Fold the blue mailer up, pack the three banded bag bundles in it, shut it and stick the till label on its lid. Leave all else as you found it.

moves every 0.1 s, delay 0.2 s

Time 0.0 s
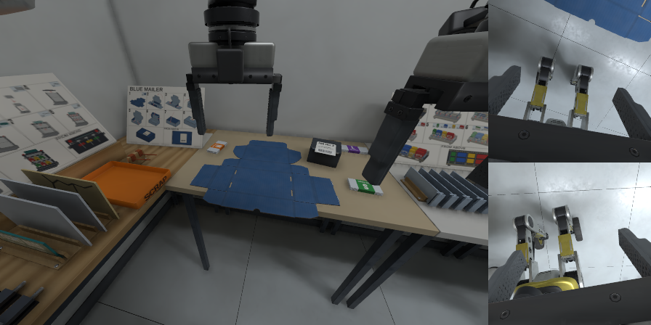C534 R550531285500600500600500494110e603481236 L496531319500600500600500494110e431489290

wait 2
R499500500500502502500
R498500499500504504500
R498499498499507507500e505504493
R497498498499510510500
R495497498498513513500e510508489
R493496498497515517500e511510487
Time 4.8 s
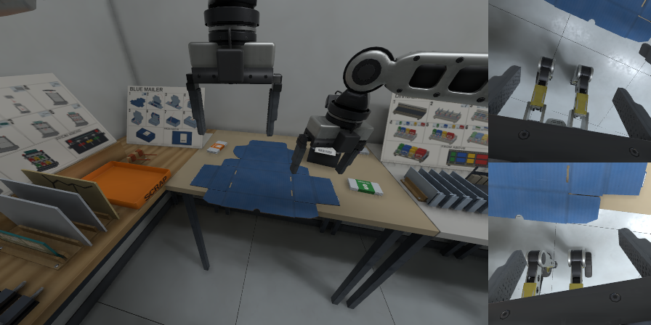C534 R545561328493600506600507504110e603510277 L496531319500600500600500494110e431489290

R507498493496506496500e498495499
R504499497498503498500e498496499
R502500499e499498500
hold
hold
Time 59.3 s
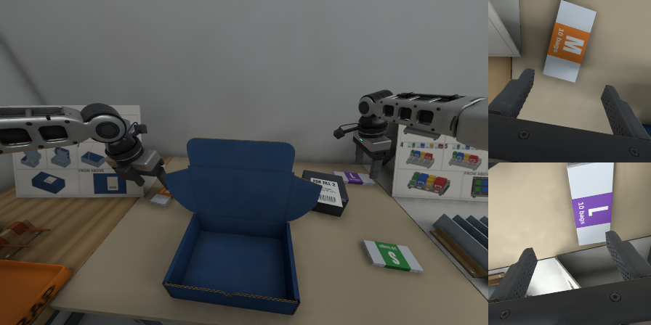C534 R603583360526597497511500599083e591522290 L434583342505597526598500480080e383519275

hold
hold
hold
hold
hold
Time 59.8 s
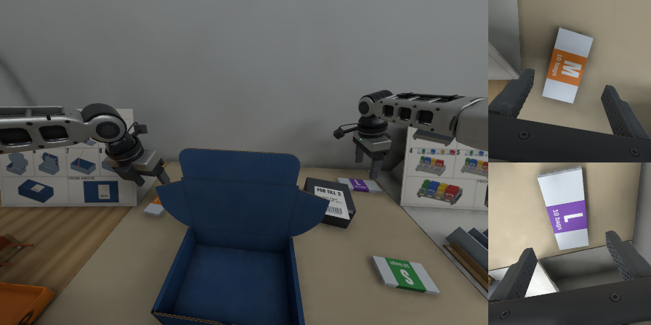C534 R603582360526597497511500599083e591522290 L434582342505597526598500480080e383519275

hold
R499521501500503500500 L499521501500503500500
R499540501500505500500 L498540502500505500500
R499543501 L498542502499504500500
R500530500 L500530501500502500500
R500518500 L501518500
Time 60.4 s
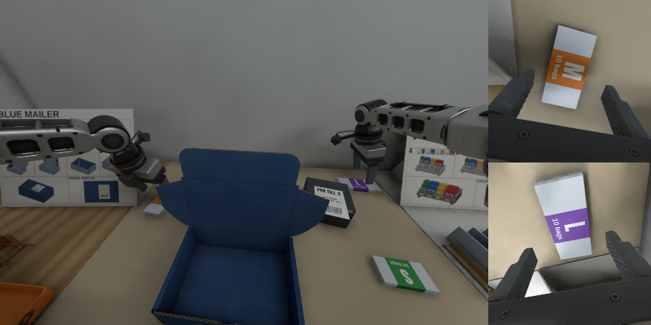C534 R603593361526597496516500599083e590529292 L434593342506597525597500476080e384523277

R500511500500500500463 L500510500500500500465
L499504500
hold
hold
R499496500 L500499500
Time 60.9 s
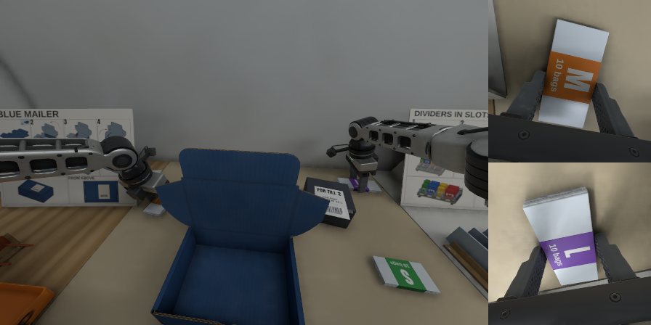C534 R603600361526597496516500599055e590532293 L434600343506597525597500475055e384525278

R500476501 L500490500e500493498
R500455500e501475497 L500480500500503500500
R498444498e501469495 L500474500500513500500
R494447494 L500474500500524500500
R485459483500499500500 L500475500500529500500
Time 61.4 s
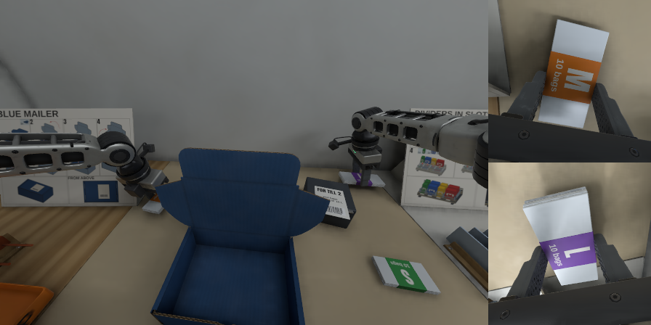C534 R602588361526597496516500599055e590524291 L434595343507597524596500471055e383522277

R475473470500498500500 L500475499500530500500
R468487462499498500500 L500475496500530500500
R464496459499498500500e518484479 L500476493500531500500
R462501458499498501500e514487482 L499480489500531500500
R462501457499498501500e511490485 L498483484500531500500
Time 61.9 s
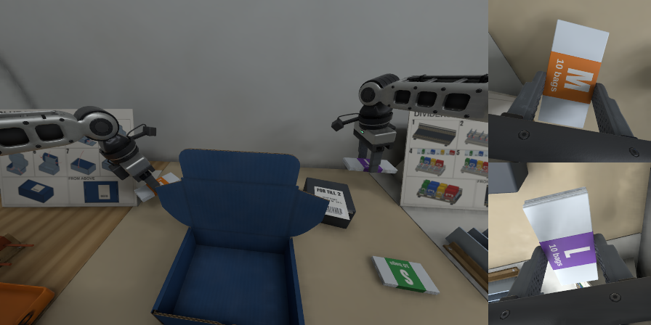C534 R591572348526596497513500599055e600512280 L434581341519597517568500426055e381522273

R462501458499498501500e508492488 L498488479500531500500
R462501458500498500500e505493491 L498492476500531500500
R462501457500498500500e501493494 L498496475500531500500
R463501459499498500500e498492497 L498498476500530500500
R476501473 L499499484500520501500
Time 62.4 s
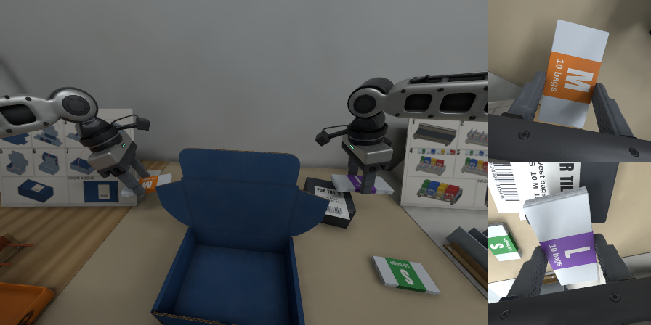C534 R570572326526596499509499600055e604507274 L433574331526597504516500401055e378523268

R490501490 L499500494
R498502499499500501500 L500500500500501500500
hold
L500500500
R500500500 B499500500
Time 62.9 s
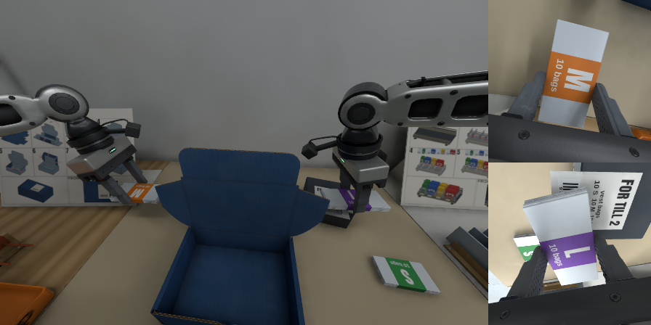C534 R562572316526597498507500600055e603505274 L432573326526597498493500400055e377523267

B492500498
B478500495
B463500492
B451500490
B444501489
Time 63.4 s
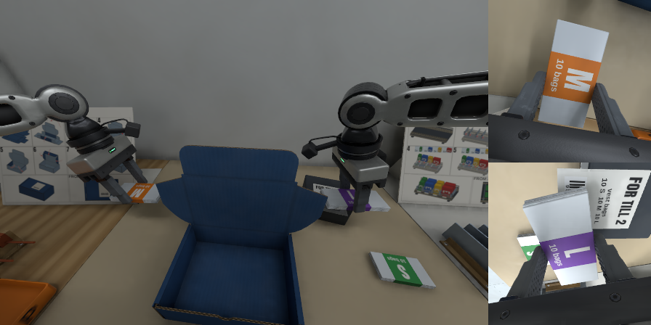C534 R562572316526597498507501600055e603505271 L432574326526597498493500400055e378523265

B444501489
B451501490
B463500492
B478500495
hold
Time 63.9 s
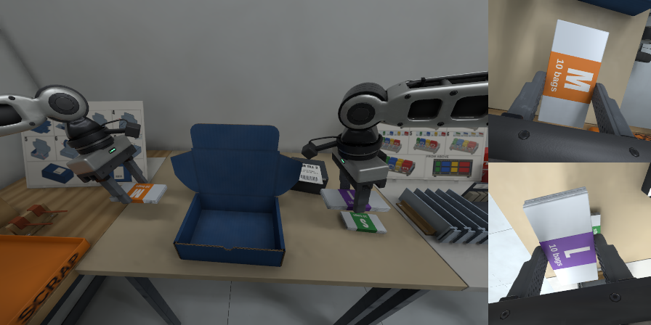C533 R562572317526597498507500600055e603505272 L432573326526597499493501400055e377523266

hold
hold
hold
hold
hold
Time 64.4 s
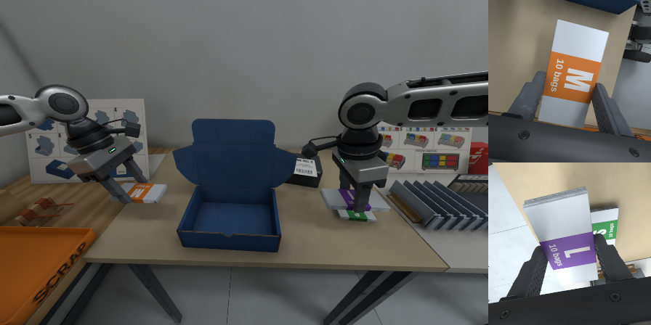C534 R562572317526597498507500600055e603505274 L432573326526597498493500400055e377523267

R477501501
R454502502
R444502503e458492528
R445502503e456493525
R445501503e455497523
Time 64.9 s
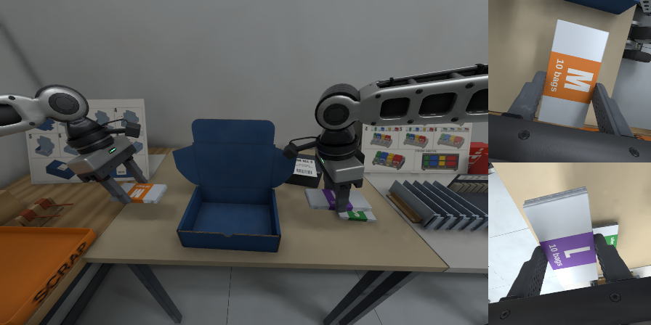C534 R547573317527596498507500600055e592503282 L432574326526597498493500400055e378523267

R444502503e454500520
R444502503e453502517
R445502503e452504514
R446502503e451505511
R446504503e451508508
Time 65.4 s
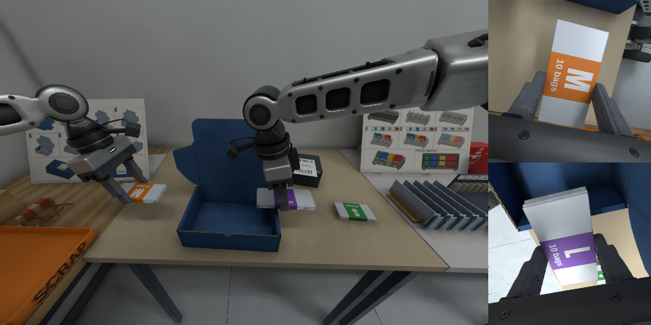C534 R517573320526596498507500600055e567503293 L432573326526597498493500400055e377523267

R450513503e453514507
R456525502e459519505
R470539502e469525506
R484547501e481527506
R494543501e491523505
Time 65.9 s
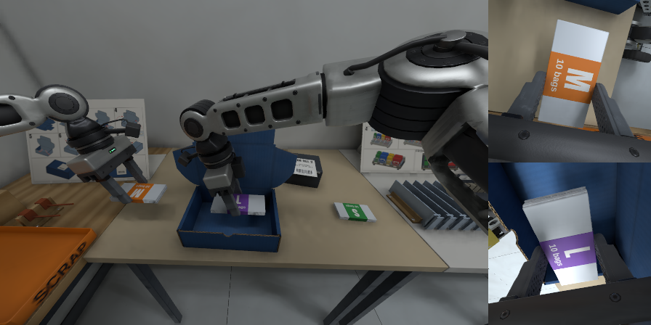C534 R493584321526596497507501600055e543512297 L432574326526597498493500400055e378523267

R499532501e496515503
R501520501e499510502
R500511500500500500520
R500504500
hold
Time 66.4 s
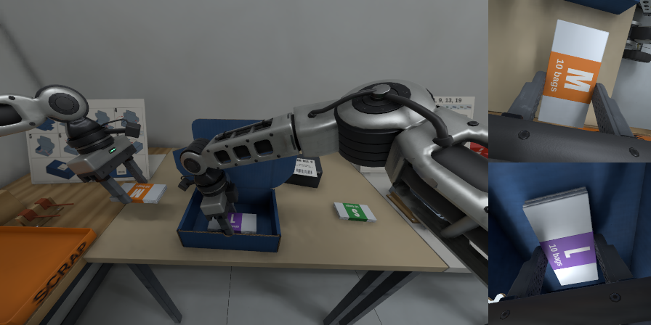C534 R491599321526597498507500600070e540520299 L432573326526597498493500400055e377523267

hold
R500497500
R501478500
R503459500
R512452500501500501500e519471495
R522457499501501503500e530470494
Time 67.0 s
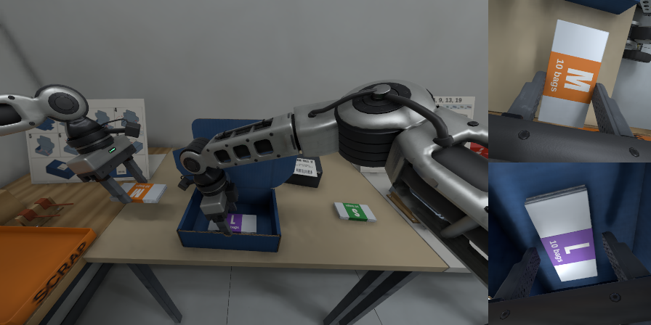C534 R491593321526597498507500600075e542516298 L432573326526597498493500400055e377523267

R536470498500502504500e544476494
R546484498500502505510e553486494
R551494498500502505500e557492492
R552498498500502505500e557496488
R552500497500502505500
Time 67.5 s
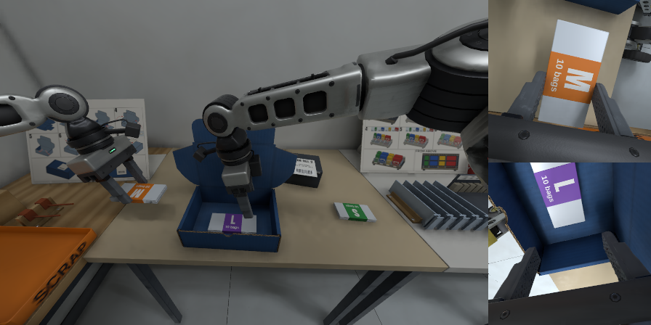C534 R508577320519598499510499600085e566505294 L432573326526597498493500400055e377523267

R552500498500502505500 L504500500
R552501498500502505500 L523500499
R551501498500502505500e548506474 L543501497
R552501500500502505500e544507471 L553502496
R551502504501502505500 L555502496
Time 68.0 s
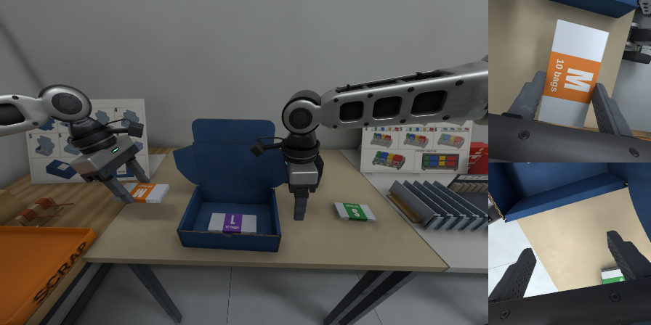C534 R536577319509600499513500599085e595508283 L439574325526597498493500400055e380521272

R551505508500502505500 L555502496e525486528
R550506512500502504500 L554502496
R548508517 L553504496
R547509520 L553508497
R547510522500500500500e508508493 L553511498e538495528
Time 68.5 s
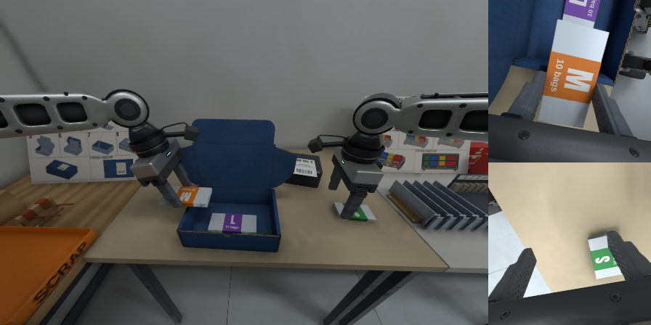C534 R563579322500600500517500599085e612515269 L468575323525597498493500400055e395515287

R543509521 L549512497e538496524
R527505513 L530508498e524498514
R509502504 L510503499
L500500500
hold
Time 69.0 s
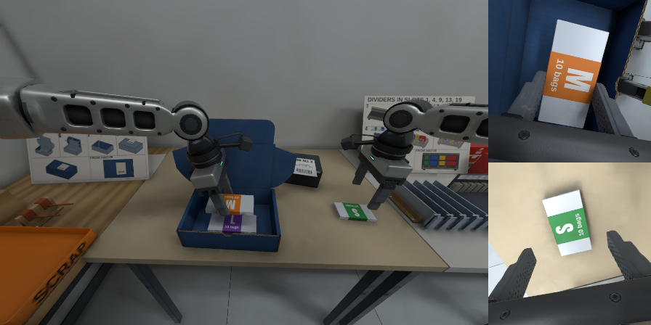C534 R583583331499600500516500599085e614518267 L490580321525597498493500400055e409514297

hold
hold
R499499501 L499499501
L499499502
hold
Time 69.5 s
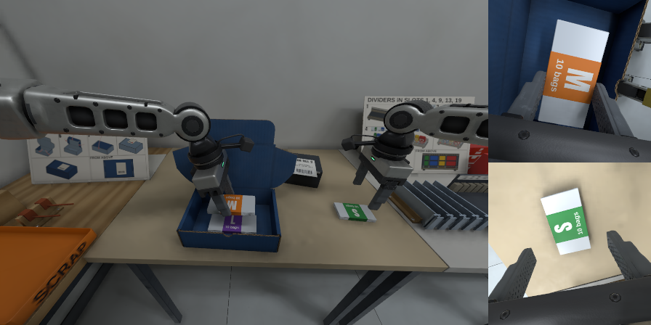C534 R583583331500600500517500599085e614518267 L490580321526597498493500400055e409514297

hold
hold
R497521499500499500500 L500515500
R495541499 L500529499
R496543499500499500500 L500536499
R498530499 L500533500500499500500e503512505
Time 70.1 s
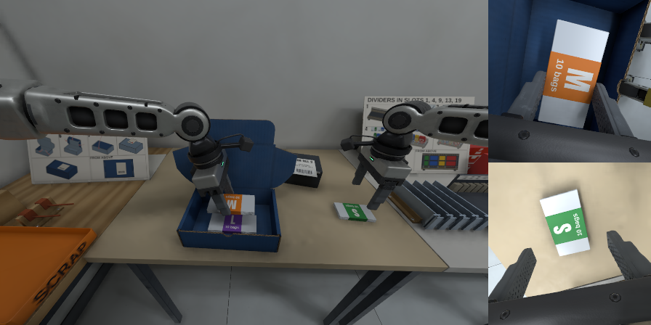C534 R582589331500600500516500599085e614522269 L490584322526597498493500400055e410517298

R499518499 L500523500
R500510500500500500460 L500512500500500500520
R500504500 L500504500
hold
hold
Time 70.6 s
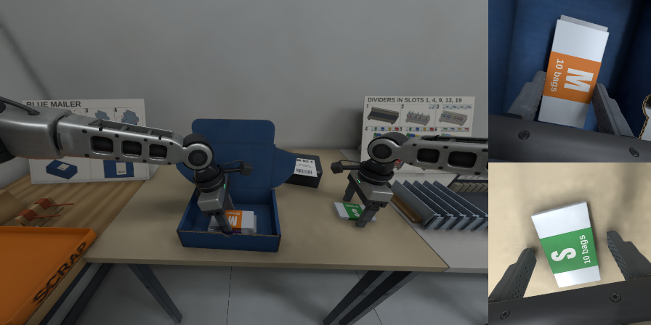C534 R581601331500600500515500599065e614525270 L490596321526597498494500400075e411521299

R500497500 L500496500
R500479500e500489497 L500477500
R498459499e501482493 L499456500500500499500
R492450494500499500500e501481492 L495446500500500496500
R484454489e500483493 L488448500500500492495
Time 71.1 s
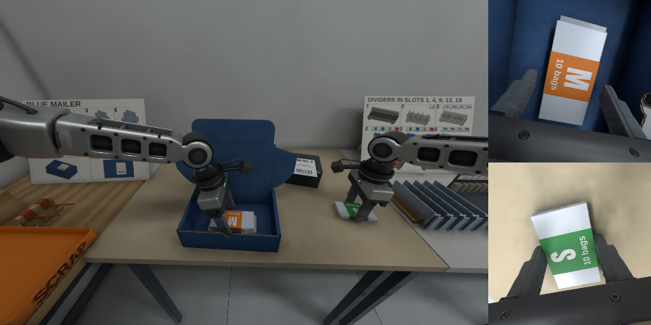C534 R581595331500600500515500599055e614521268 L490590322526597498494500400075e409517298

R473466482500498500500e498486496 L478452500500500486500
R464480476500498500500e496488499 L469456500500501482500
R457491475499498500500 L463461501499501480500
R453497479499497500500 L460463501499500479500
R451500484 L459464503500500479500
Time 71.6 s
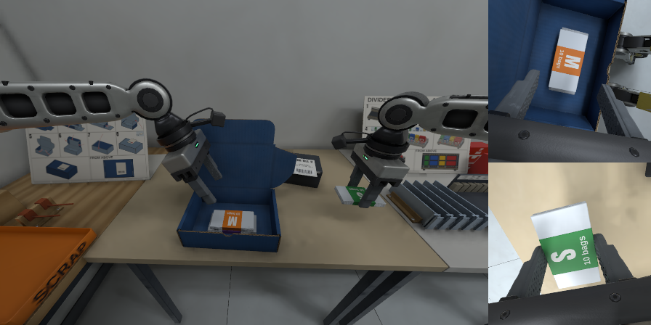C534 R568577322500600500513500599055e613514267 L479563322547588498493502400070e390518283

R449500490500498500500 L462464506500501479500
R449501497500498500500e469488527 L471466519499501480500e490508486
R449501502500497501500e465489527 L482469533499500480500e502502504
R449501505e463492526 L496474543500500483500
R449501506e460496526 L505481545500501486500
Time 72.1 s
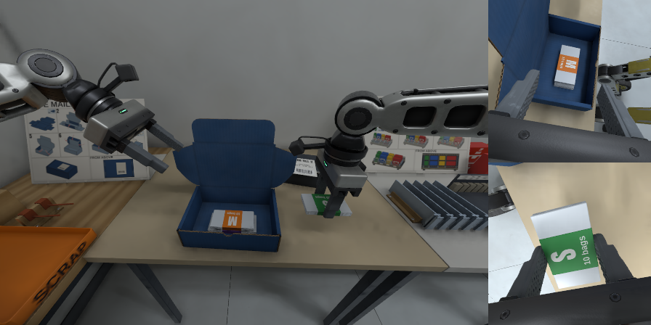C534 R541577317501600500508500600055e599509280 L460544328577564497494503400070e380525272

R448501506e457497524 L507490530500500492500e515504522
R448502505e456500521
R448502504e455502518
R449504504e454503515
R449505504e453504512 L500500501500500500500
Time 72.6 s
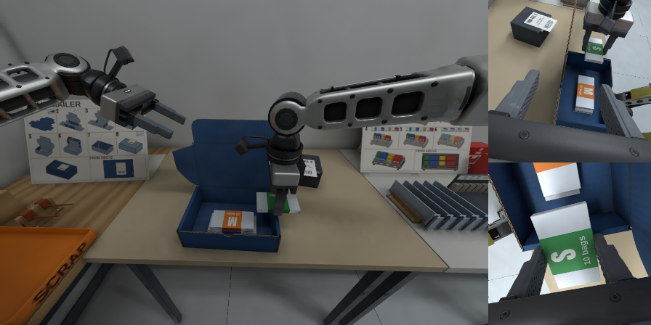C534 R513577320500600500507500600055e575508293 L461537342586550496494504400070e385526280

R452506502e455506509
R470504501
R489501501
hold
R501500500
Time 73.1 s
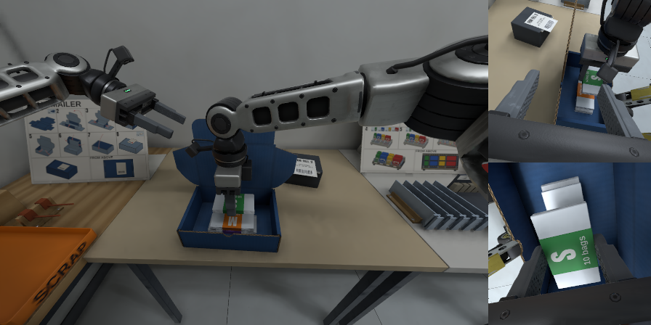C534 R492580322500600500507500600055e558510297 L461537343587550496494504400070e386526280

R501500500500499500500
hold
R500506499
R501518499
R501527499
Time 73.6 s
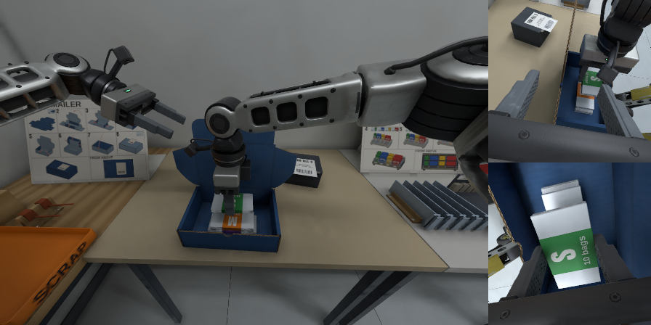C534 R492580322500600500506500600055e558510297 L461537342586550496494504400070e385526280

R501529500
R500524500
R500515500e497504501
R500507500500500500520
hold
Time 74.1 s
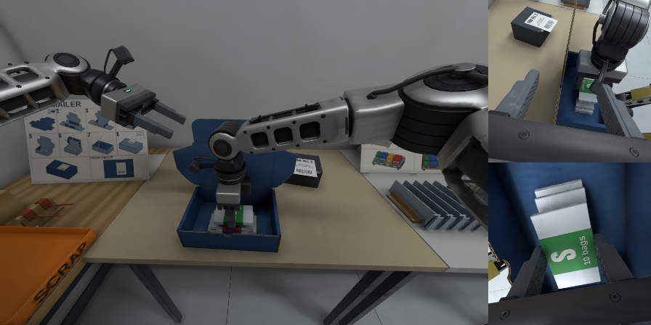C534 R492593321500600500506500600055e557516299 L461537342586550496494504400070e385526280

hold
hold
hold
hold
R500489500
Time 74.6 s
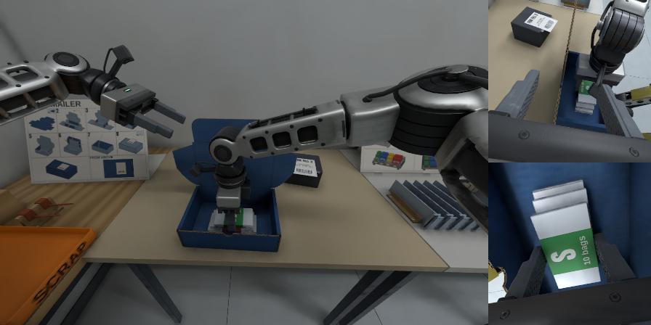C534 R492593321500600500506500600075e557516299 L461537342586550496494504400070e385526280

R500470500
R504458500
R510456499
R521466498500500503481e526481490
R534480497500500508500
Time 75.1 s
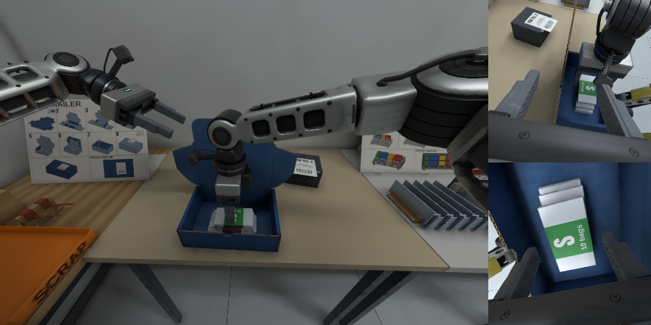C534 R493580321500600500506500600075e560509297 L461537342587550496494504400070e385526280

R544492496501500514500
R547496495501500520500 L501500500
R547496495501500524500e582524465
R547496496501500525500e576530456
R546494500501500526500e563534453 L511506501499500500500
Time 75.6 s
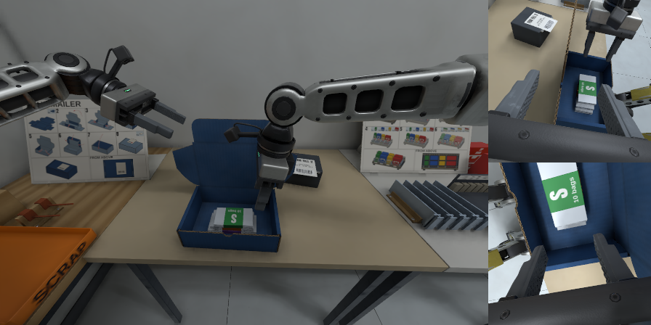C534 R513572319476597502506499600056e596513284 L461537342587550496494504400070e385526280

R543491508501500526500 L530518502498500500500
R537488519501500525500 L545526502497500500470e513511517
R529485530501500525500 L548528500
R521483537501500525500 L536521499500500500460
R516485541501500525500 L517510499500500500460
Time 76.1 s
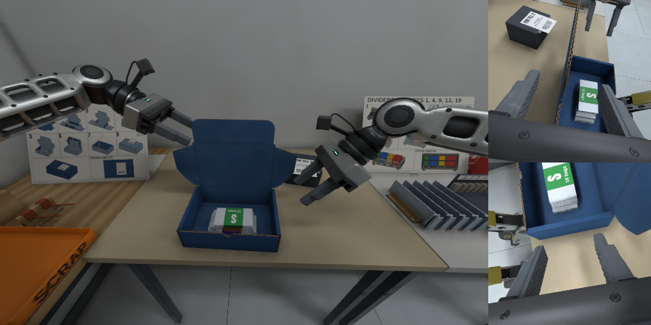C534 R535567323434575505506499600056e618529265 L475545343587550495494501400049e390530286

R511490544501500520500
R505496546501500510500
R492500539
R474503526
R469504506 L500500500
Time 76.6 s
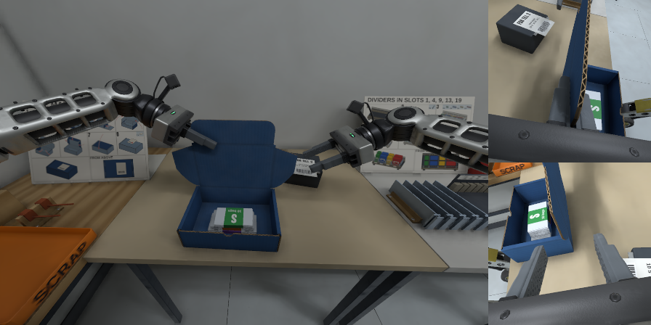C534 R542562346413549506506500600056e611537276 L482549342586550495494500400002e392531288

R478503484
R486501473
R485500473
R478500479
R473500483
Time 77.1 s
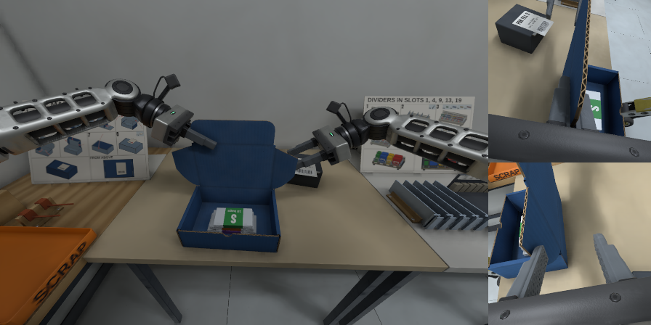C534 R531563343414550506507499600056e611538275 L482549342586550494492500400002e392531288

R470500489e495495507
R470500496e490494511
R468500503500500500494e485496516
R465500509e480499520
R472500509500500500460e482500517
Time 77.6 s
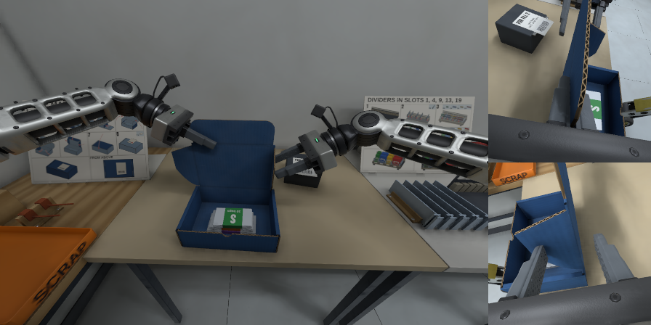C534 R516563337414550506506499600056e608536279 L482549342586550494493500400002e392531288

R486500505500500500460e491500508
R497500502500501500480e498500502
hold
L501500500500500500500
hold
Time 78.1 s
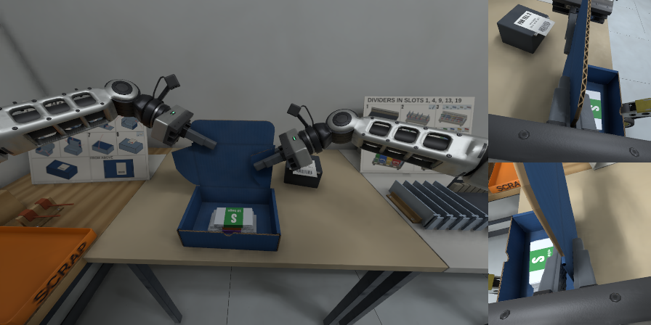C534 R507563340414550505506500600009e603536283 L482549342586550495494501400002e392531288

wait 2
L493496500500500500538
L483490501
L470482502
L464480503500500500518
L463483510
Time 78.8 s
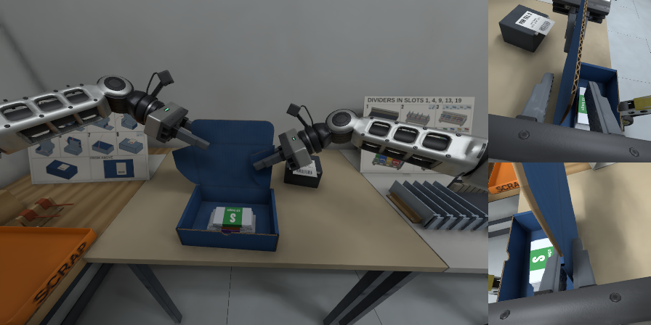C534 R507563340414550506507500600009e603536283 L475545343586550495493501400040e390530286

L467490520
L476502529500500500500
L483515533
L487530523
L489540510
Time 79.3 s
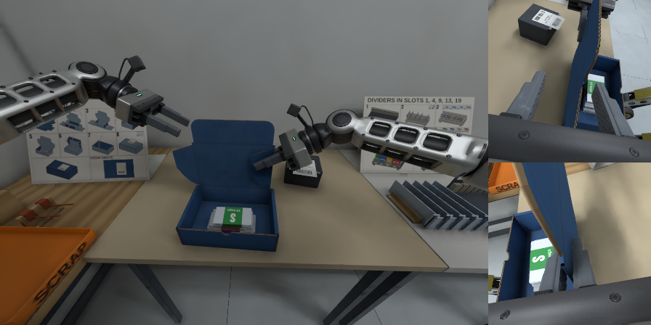C534 R507563340414550506507500600009e603536283 L460543354587550495493501400056e393531289

L489544501
L490542496
L496527484
L503509472
L510501469e480497478
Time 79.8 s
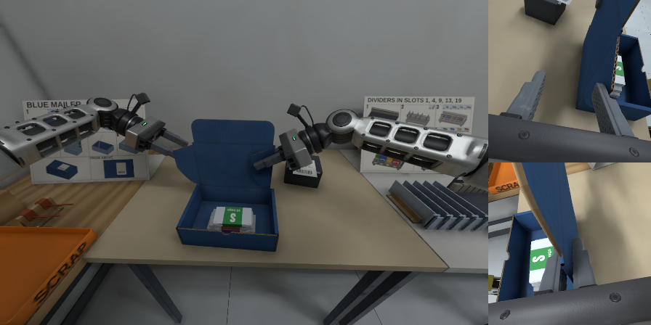C534 R507563340414550506507499600009e603536283 L455563354587550495494501400056e391540287

L516501474
L522500480
L526500484
L528500490
L530500496500500500494
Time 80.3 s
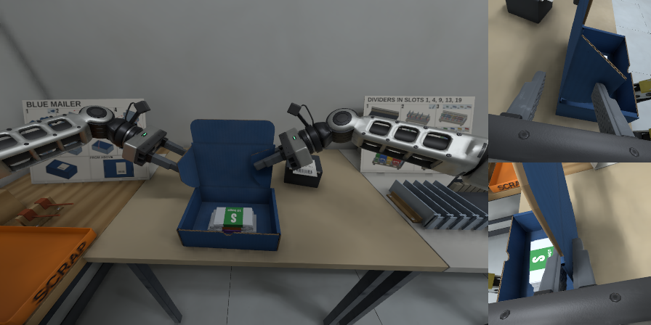C534 R507563340414550505505499600009e603536284 L464563341586550495494501400056e384539280

L534500503
L534500507500500500460e516497519
L522500506500500500460
L508499502500500500479
hold
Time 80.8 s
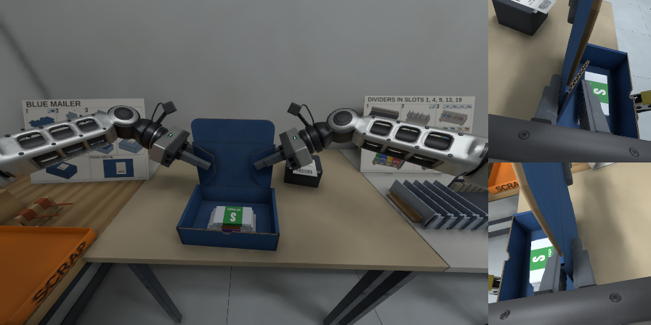C534 R508562340414551506506499600009e603536283 L478562342586550494493501400010e390538286

R498500499502501501500 L502500499502499499500
R498501494509501500500e508496493 L501501494509499499500
R497502487517501500500 L501502487517499499500
R497504484522501500500 L501503484522499498500
R497505484523501500500 L501504484523499498500
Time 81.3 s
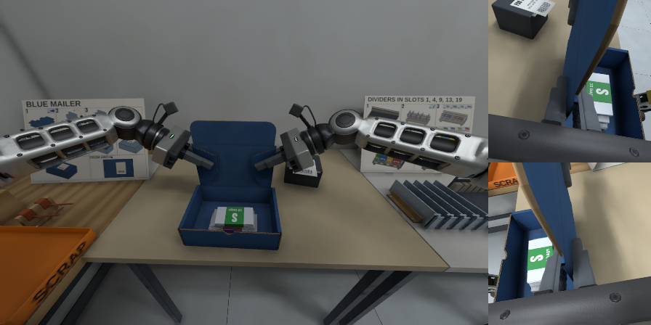C534 R508563338414550512506486599009e606536280 L479563339587550500493513401009e386539282

R497507485522501500500 L501506485523499498500
R497508485522501500500e511496487 L501507485522499498500
R497509485522501500500 L501508485522499498500
R497510487521500500500 L501508486521500498500
R497508490517500500500e501485497 L501507489517500498500
